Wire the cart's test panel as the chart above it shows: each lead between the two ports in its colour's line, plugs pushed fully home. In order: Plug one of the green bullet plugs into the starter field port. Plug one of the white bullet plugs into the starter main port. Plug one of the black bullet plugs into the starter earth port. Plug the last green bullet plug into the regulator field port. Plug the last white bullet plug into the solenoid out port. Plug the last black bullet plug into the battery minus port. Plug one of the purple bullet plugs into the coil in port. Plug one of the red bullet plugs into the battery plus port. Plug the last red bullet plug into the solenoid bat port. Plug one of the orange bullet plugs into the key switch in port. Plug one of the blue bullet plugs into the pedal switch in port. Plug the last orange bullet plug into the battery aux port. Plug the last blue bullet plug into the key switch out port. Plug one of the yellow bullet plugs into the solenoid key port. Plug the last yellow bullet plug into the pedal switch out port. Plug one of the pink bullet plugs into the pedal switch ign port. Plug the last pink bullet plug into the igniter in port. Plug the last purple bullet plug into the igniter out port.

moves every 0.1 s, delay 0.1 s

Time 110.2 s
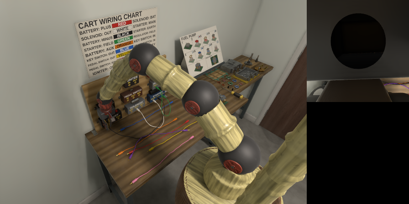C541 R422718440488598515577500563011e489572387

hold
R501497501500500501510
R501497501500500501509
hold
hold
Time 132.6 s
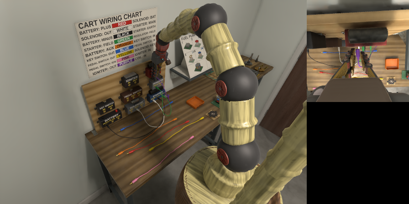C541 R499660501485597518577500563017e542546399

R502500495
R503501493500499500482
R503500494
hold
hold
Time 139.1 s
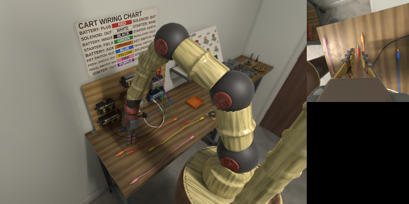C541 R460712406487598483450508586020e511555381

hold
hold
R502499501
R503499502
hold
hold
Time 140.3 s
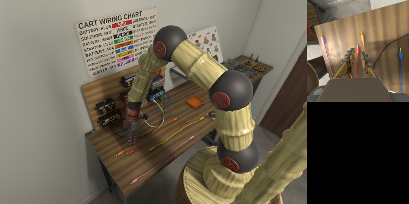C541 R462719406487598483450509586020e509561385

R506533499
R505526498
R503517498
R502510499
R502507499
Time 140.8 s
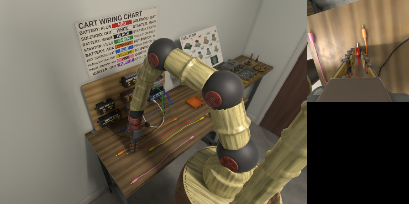C541 R464734406488598483450509586020e505570388

R502503499
hold
hold
R501501499500500500490
R501501499500500500490
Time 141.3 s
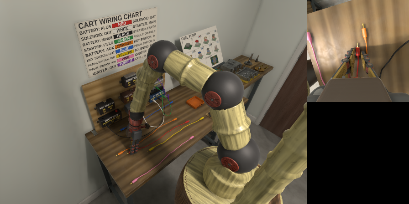C541 R464735406487598483450508586020e505571388

R501501499500500500490
hold
hold
R501501501500500500483
hold
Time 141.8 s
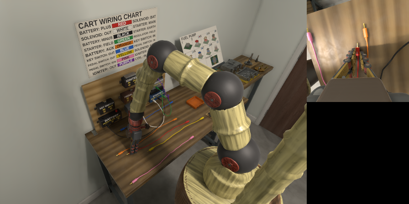C541 R464735406488598483450509586012e504571389

hold
hold
hold
hold
hold
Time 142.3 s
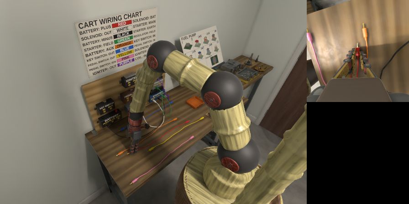C541 R464735406488598483450509586012e504571389

hold
hold
R501495501
R500489502
R499478503500502501500
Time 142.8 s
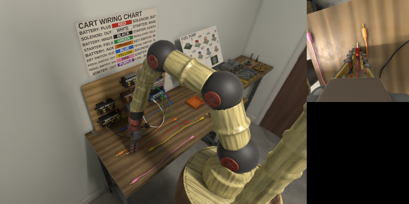C541 R464733406488598483450509586011e505570388

R497469506500506501500
R492467512501514501500
R487470517501521500500
R483475522501525500500
R481477525501526500500
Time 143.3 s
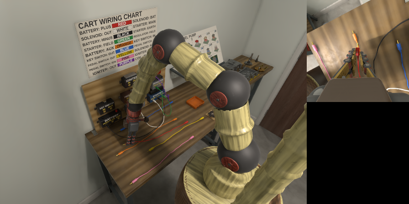C541 R457717415482598490482507598011e509559385

R481478526502526501500
R480478526502526501500
R481479526502526500500
R481479526502527500500
R481482525502527500500
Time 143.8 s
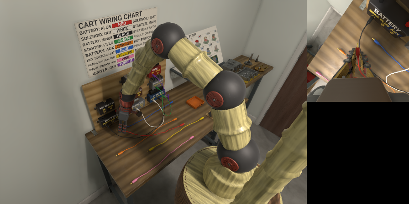C541 R447707428481598501526504597011e508555384

R483489523502526500500
R486503519502526500500
R490517514502525500500
R493523510501522500500
R495521507501518500500
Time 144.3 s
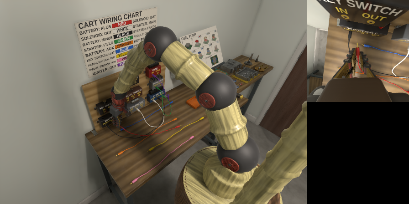C541 R439712437485598512566501575011e501561386

R497515506501513500500
R497509507501508500500
R496505507
R496502507
R498500504
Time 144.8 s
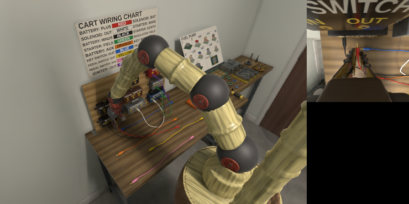C541 R436718441488598515575500566011e497567389

hold
hold
hold
R502498500500501500500
hold
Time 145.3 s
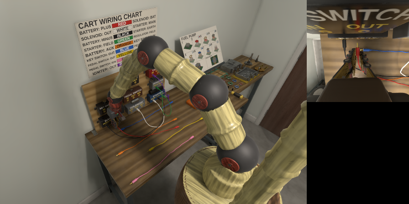C541 R436717441488598515576500565011e497567389

hold
R500499501500502500500
R499499503
R498499504
R498498504
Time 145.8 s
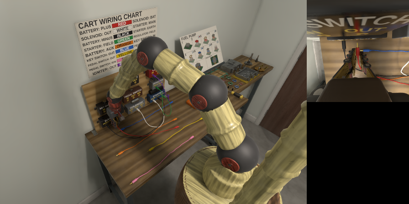C541 R435718443488598515577500564011e496568389

R498498504
R497498505
R497498506500500501500
R497498505
hold
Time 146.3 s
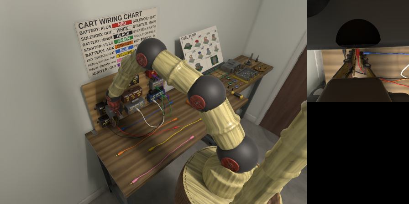C541 R433718445488598514577500564011e496570390

hold
R497498505
R495498509501499501500
R494498510502499501500
R493498510502500502500
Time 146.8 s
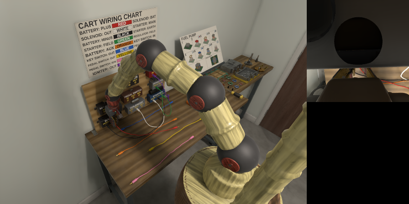C541 R432718447488598515576500564011e495572391

R493497510
R492497511502500502500
hold
R493496510
R496497506502500502500
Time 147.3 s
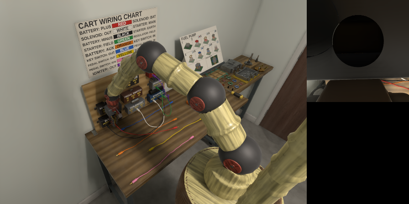C541 R431718447488598514576500564011e494573392

R500498502501500501500
R501498501500500501500
hold
R501498501
hold
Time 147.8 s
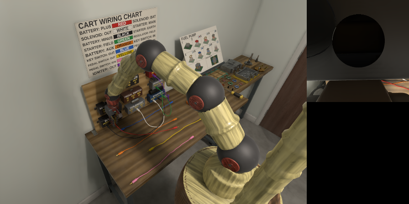C541 R431718447488598514576500564011e495572392

R501498501501500500510
R501498501501500500509
hold
hold
hold
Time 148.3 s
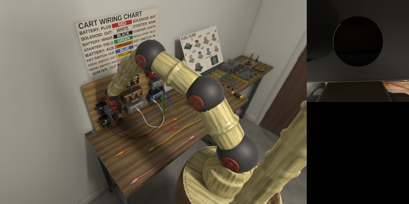C541 R431718447488598515576499564021e495571391

hold
hold
hold
R502493499
R504487498500501501500
R512481497499505501500
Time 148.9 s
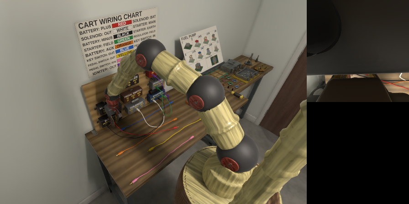C541 R431715447487598515577500564020e496569390

R523481495499509501500
R535486496500516501500
R546494497499522501500
R553498498499525501500
R556499497499527501500
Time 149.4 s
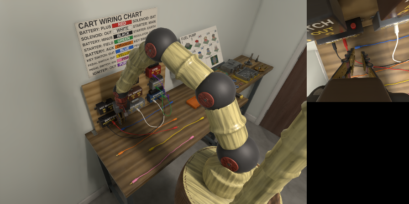C541 R451710445491598517593503536020e506559388

R557499496499528501500
R556498496500528501500
R556498497500528500500
R557498496500528500500
R557499496500528500500
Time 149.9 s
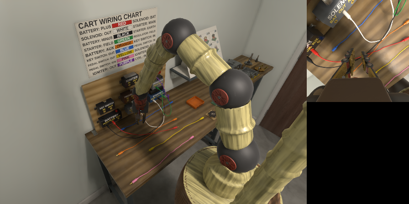C541 R485710443499598520598505479020e519553387

R556499496500528500500
R556498497500528501500
R556498497501528501500
R556498497501528500500
R555499498500527500500
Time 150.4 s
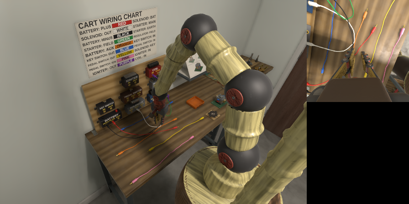C541 R515710442507598519574508433020e534550386

R550500505501527500500
R543502513501526499500
R533504518501521499500
R523504519501517499500
R514503515500511499500
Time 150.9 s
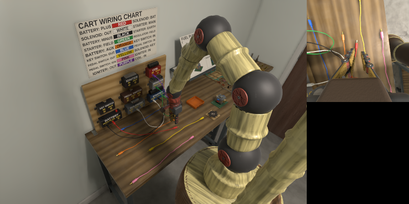C541 R533712449513598516544509411020e543553390

R507500509500506499500
R503498504501503500500
hold
hold
hold
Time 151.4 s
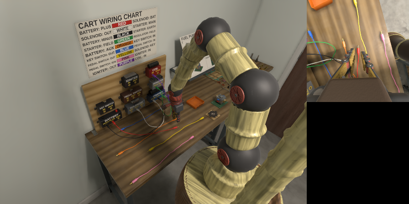C541 R535712452514598515538509408020e544554392

hold
hold
R499499499
R498498498
hold
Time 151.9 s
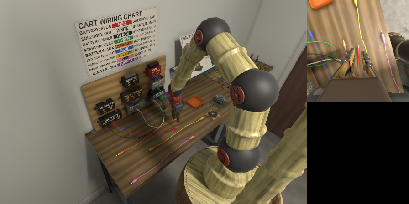C541 R534713452514598515539509408020e543554392

R500498498
hold
hold
R500503499
R498509499
R497519498
